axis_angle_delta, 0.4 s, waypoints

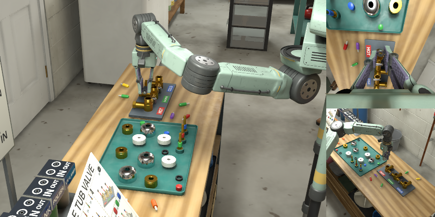R 758 -12 127, 0 0 -100, 98 21 0, 18. Camera 205 1430 869, 28 -84 -47, -95 -32 1

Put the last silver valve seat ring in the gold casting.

position: 0.2 -4.0 -0.7; rotation: -0.98 -0.01 -0.18 0.5; gripper: 1.3
